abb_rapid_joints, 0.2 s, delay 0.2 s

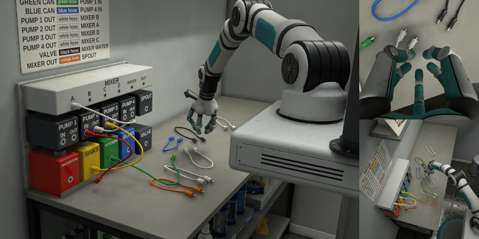R joints 46 69 60 -2 33 111, 578 -552 114, 19 -23 -95, -91 -41 -9, 33, tips 0 -25 146, 23 -7 147, 14 20 147, -14 19 146, -23 -7 147. Torso joints 878. Base. Camera -108 931 641, 45 -84 -29, -88 -48 3
MoveAbsJ [46.5,69.3,60.4,-1.9,32.8,111.4], vmax, fine, tool0;
g_MoveTo 32.5;
Set_thumb [0.0,-24.5,146.5];
Set_index [23.4,-7.1,146.7];
Set_middle [14.1,19.7,146.8];
Set_ring [-14.3,19.4,146.4];
Set_little [-23.3,-7.4,146.6];
Set_torso [878.3];
Set_base [0.0,0.0,0.0];

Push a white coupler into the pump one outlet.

MoveAbsJ [45.5,78.4,50.8,-1.9,32.5,112.8], vmax, fine, tool0;
g_MoveTo 33.0;
Set_thumb [0.0,-24.8,147.0];
Set_index [23.7,-7.1,146.8];
Set_middle [14.2,20.0,146.9];
Set_ring [-14.5,19.6,146.5];
Set_little [-23.6,-7.4,146.7];
Set_base [0.0,-0.1,0.0];
